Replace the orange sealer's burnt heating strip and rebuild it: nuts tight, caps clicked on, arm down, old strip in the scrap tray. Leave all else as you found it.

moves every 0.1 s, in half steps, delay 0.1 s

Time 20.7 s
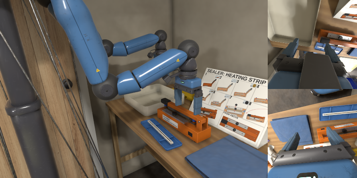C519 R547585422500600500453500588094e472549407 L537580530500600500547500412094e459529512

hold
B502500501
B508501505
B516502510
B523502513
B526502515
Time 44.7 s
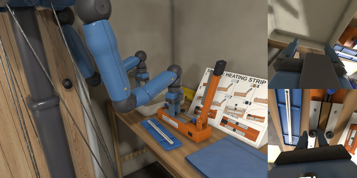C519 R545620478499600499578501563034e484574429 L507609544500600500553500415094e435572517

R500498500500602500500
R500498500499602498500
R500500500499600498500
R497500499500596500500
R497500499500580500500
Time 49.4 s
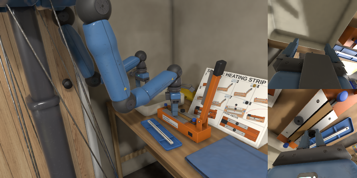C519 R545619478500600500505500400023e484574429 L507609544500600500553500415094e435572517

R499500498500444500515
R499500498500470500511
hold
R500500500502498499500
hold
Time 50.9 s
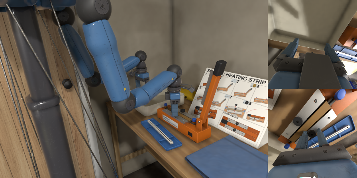C519 R545619478500600501481501402034e484574428 L507609544500600500553500415094e435572517

R500500500500600500500
R500498500500600500500
R500498500500600500500
R500500500500602500500
R500500500501602502500
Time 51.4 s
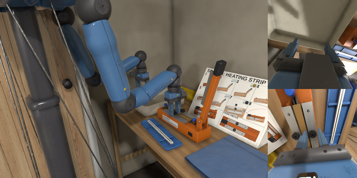C519 R546619478501600500409501459034e484574428 L507609544500600500553500415094e435572517

R500500500501600502500
R500500500500600500500
R500500500500602500500
R497498499500602500500
R497498499500600500500
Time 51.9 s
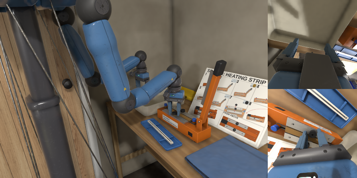C519 R546619478500600500414500551034e484574428 L507609544500600500553500415094e435572517

R500500500500600500500
R500500500500600500500
R500500500500602500500
R500500500500602500500
R500498500500600500500
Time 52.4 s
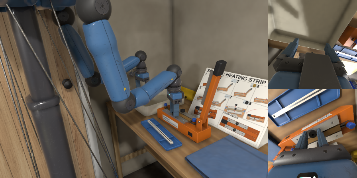C519 R545619478500600499493501600034e484574428 L507609544500600500553500415094e435572517

R500498500500600500500
R500500500500600500500
R500500500500600500500
R500500500502602499500
R500500500502602499500
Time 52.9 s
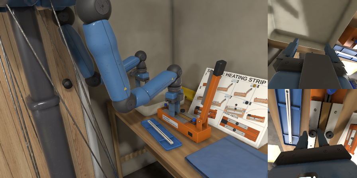C519 R545619478500600499577501563034e484574429 L507609544500600500553500415094e435572517

R500500500500600500500
R500498500500600500500
R498498501500600500500
R498500501500598500500
R500500500500580500500
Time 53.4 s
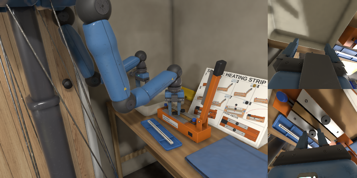C519 R545619478500600500596500473034e484574429 L507609544500600500553500415094e435572517

R499500498500558500500
R500500500500530500500
R500500500500510500500
R500498500
hold
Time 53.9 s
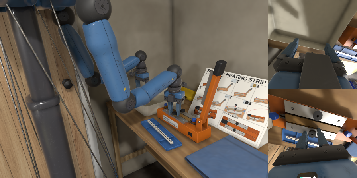C519 R545619478500600500580500440034e484574429 L507609544500600500553500415094e435572517

hold
hold
R500500500500500500481
hold
hold
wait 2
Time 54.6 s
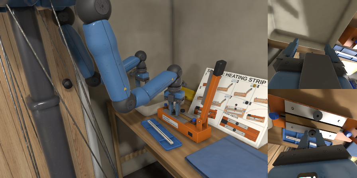C519 R545619478499600500580500441025e484574429 L507609544500600500553500415094e435572517

hold
R500500500500488500500
R500500500500468500500
R500500500500442500500
R500500500500418500500
R500498500500404500500
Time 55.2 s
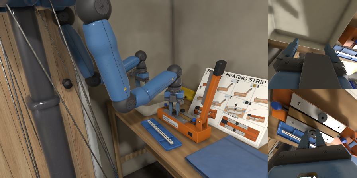C519 R545619478499600500595501469025e484574429 L507609544500600500553500415094e435572517

R500498500500400500500
R500498500500400500500
R500498500500398500500
R499498498500398500500
R499498498500398500500
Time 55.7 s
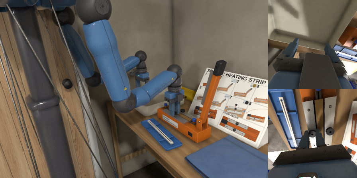C519 R546619478500600499580501560025e484574429 L507609544500600500553500415094e435572517

R497498499500400500500
R497500499500400500500
R497500499500398500500
R497500499500398500500
R497498499500400500500
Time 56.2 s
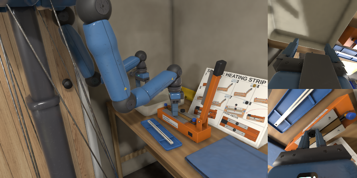C519 R546619478500600499497501600025e484574429 L507609544500600500553500415094e435572517

R497498499500400500500
R498498496500398500500
R498498496500398500500
R498500496500398500500
R498498496500400500500
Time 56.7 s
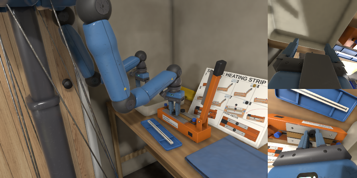C519 R546619478501600500416501555025e484574428 L507609544500600500553500415094e435572517

R498498496500400500500
R498500496498398501500
R498500496498398501500
R498500496500400500500
R500498496500400500500
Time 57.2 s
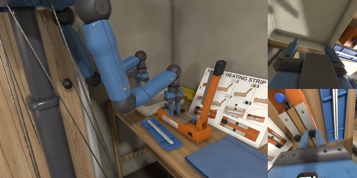C519 R545619478500600501407501463025e484574428 L507609544500600500553500415094e435572517

R500498496498400501500
R501498497500400500500
R501500497500398500500
R501500497499398498500
R501498497499400498500
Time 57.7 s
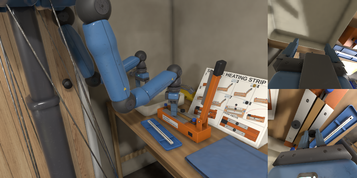C519 R545619478500600501477501403024e484574428 L507609544500600500553500415094e435572517

R501498497500412500500
R501500497500430500500
R501500497499456498514
R501500497499482498509
hold
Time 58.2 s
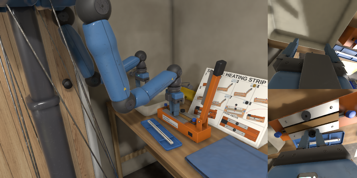C519 R545619478500600501540501408024e484574428 L507609544500600500553500415094e435572517

hold
R500498500500500500500
hold
R500500500500512500500
R500500500500532500500
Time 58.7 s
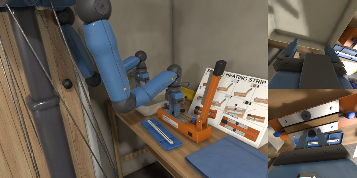C519 R545619478500600500540500408033e484574428 L507609544500600500553500415094e435572517

R500500500500558500500
R500498500500582500500
R500500500500596500500
R500500500500600500500
R498500501500600500500
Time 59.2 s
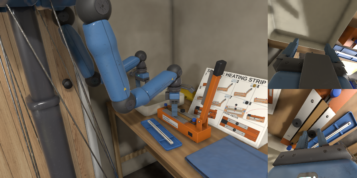C519 R546619478500600500472500404033e484574428 L507609544500600500553500415094e435572517

R498498501500602500500
R500498500500602500500
R500500500500600500500
R500500500500600500500
R500500500500602500500
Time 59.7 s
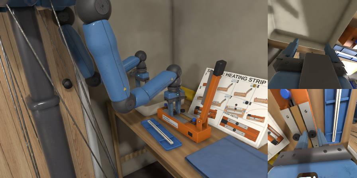C519 R545619478501600500405501468033e484574428 L507609544500600500553500415094e435572517

R500500500500602500500
R500500500500600500500
R500498500500600500500
R499498498500600500500
R499500498500600500500
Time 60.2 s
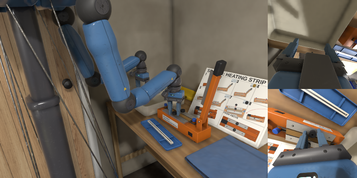C519 R545619478501600499419501559033e484574429 L507609544500600500553500415094e435572517

R500500500500602500500
R500500500502602499500
R500500500502600499500
R500498500500600500500
R500498500500602500500
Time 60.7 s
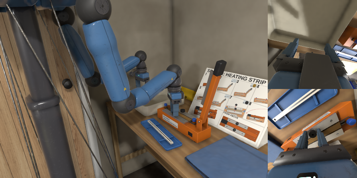C519 R545619478500600500502500600033e484574428 L507609544500600500553500415094e435572517

R500500500500602500500
R498500501500600500500
R498500501500600500500
R500500500500602500500
R500498500502602499500
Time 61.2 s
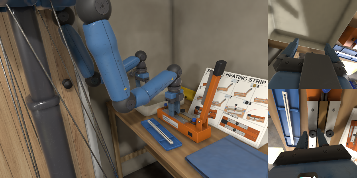C519 R545619478500600499583501556033e484574429 L507609544500600500553500415094e435572517

R500498500502600499500
R499500498500600500500
R500500500500602500500
R500500500500590500500
R500500500500568500500
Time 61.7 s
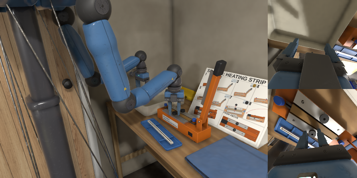C519 R545619478500600500593500464033e484574429 L507609544500600500553500415094e435572517

R500500500500544500500
hold
R500498500500504500500
hold
hold
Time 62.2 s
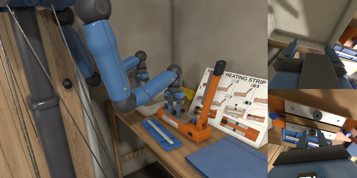C519 R545619478500600500580500440033e484574429 L507609544500600500553500415094e435572517

R500500500500498500481
hold
R500500500500500500500
hold
hold
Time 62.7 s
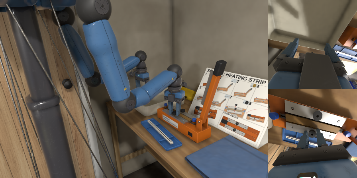C519 R545619478499600500581500441025e484574429 L507609544500600500553500415094e435572517

hold
R499500498500490500500
R499500498500470500500
R499498498500446500500
R499498498500424500500
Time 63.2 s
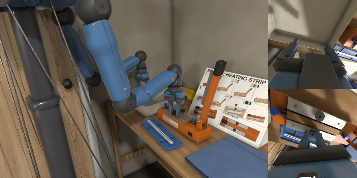C519 R545619478499600500589501454024e484574429 L507609544500600500553500415094e435572517

R499498498500410500500
R499498498500404500500
R499498498500404500500
R499498498500406500500
R499498498500406500500
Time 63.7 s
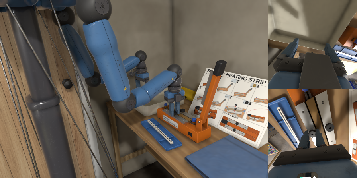C519 R545619478500600500593500538024e484574429 L507609544500600500553500415094e435572517

R499498498500404500500
R499498498500404500500
R499498498500406500500
R499498498500406500500
R499498498500404500500
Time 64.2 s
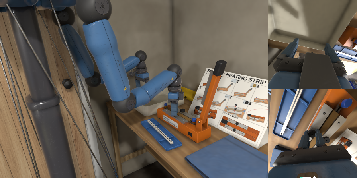C519 R546619478500600499528501596024e484574429 L507609544500600500553500415094e435572517

R499500498500416500500
R499500498500436500500
R499498498500460500500
R499496498500482500500
R499496498
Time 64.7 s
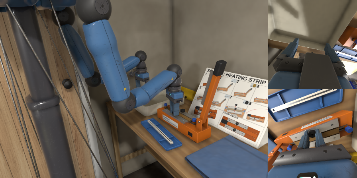C519 R546619478500600500469500595024e484574428 L507609544500600500553500415094e435572517

R499496498
R499496498
R499496498
hold
hold
R499490498
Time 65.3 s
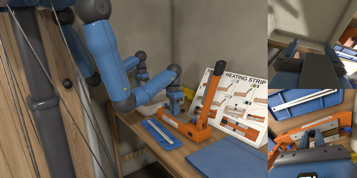C519 R545618478500600500468500595024e484574428 L507609544500600500553500415094e435572517

R499482498
R497480493
R495484483500502500500
R489486457498506501500
R483488433498512501500
